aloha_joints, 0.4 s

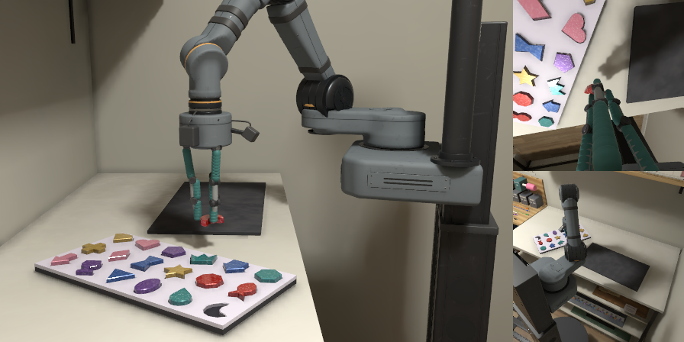R joints -2 -54 26 115 -12 46 -7, 402 278 897, -1 -1 -100, 78 -63 0, 25. Torso joints 732. Base. Camera 26 1242 1197, 27 -94 -20, -96 -28 0
[-0.033, -0.941, 0.459, 2.000, -0.208, 0.806, -0.127, 0.20, 0.732, 0.000, 0.000, 0.000]

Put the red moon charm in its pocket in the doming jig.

[-0.236, -0.918, 0.580, 1.774, -0.242, 0.932, -0.285, 0.12, 0.732, 0.000, 0.000, 0.000]
